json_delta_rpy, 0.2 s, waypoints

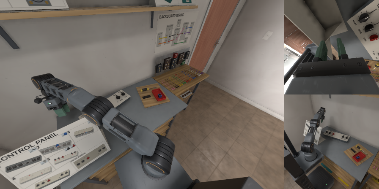R 522 331 287, -36 5 -93, 87 -34 -36, 30. Base. Camera 8 122 750, 59 -39 -71, -54 -84 0

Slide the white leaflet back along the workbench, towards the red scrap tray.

{"arm": {"position": {"x": -25.6, "y": 17.5, "z": 6.6}, "rotation": {"roll": 2.9, "pitch": 2.9, "yaw": 8.2}}}
